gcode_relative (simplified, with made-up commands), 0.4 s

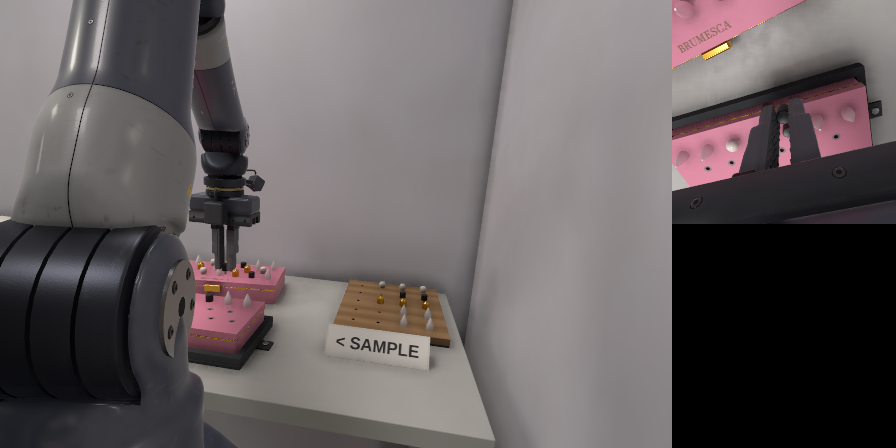R 388 247 966, 1 0 -100, 40 -92 1, 11. Base. Camera -51 -260 1174, 83 52 -19, 54 -84 6

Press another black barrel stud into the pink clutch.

G91 G1 X-78.9 Y57.1 Z-1.0 A0.1 B0.4 C0.0 S0.4
